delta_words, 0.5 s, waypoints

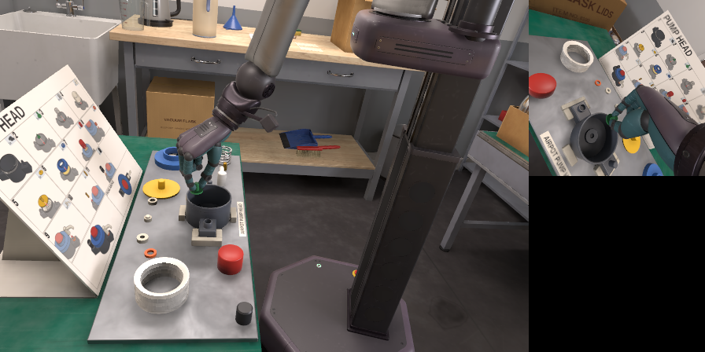R -89 406 661, -5 100 7, -82 -1 -57, 0, tips 15 37 124, 16 57 125, 7 44 64, -10 41 56, -22 41 51. Camera 512, 6 49 87, 99 -12 0

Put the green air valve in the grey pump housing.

R right 24 down 7 away 21 tipaway 0 open 1t502514496i502486495m500500500r500502499l500500500
